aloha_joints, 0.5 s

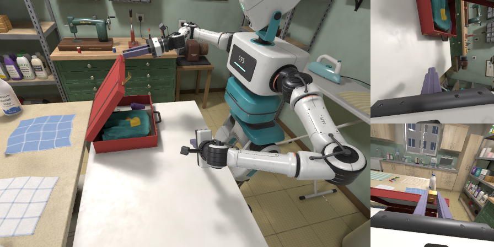R joints 91 55 -86 122 18 -70 81, 629 -221 339, 98 -2 -22, -2 -100 0, 26. L joints 64 74 -80 107 -45 57 8, 393 182 107, -2 -82 -58, -1 -58 82, 0. Torso joints 345. Base. Camera 618 729 681, -24 -74 -63, -96 26 7
[1.113, 1.300, -1.399, 1.862, -0.789, 0.996, 0.136, 0.00, 1.587, 0.962, -1.499, 2.134, 0.311, -1.222, 1.416, 0.20, 0.345, 0.000, 0.000, 0.000]

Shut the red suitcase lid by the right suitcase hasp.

[1.114, 1.299, -1.398, 1.863, -0.791, 0.997, 0.139, 0.01, 1.455, 1.054, -1.547, 2.367, 0.162, -1.344, 1.533, 0.18, 0.345, 0.000, 0.000, 0.000]
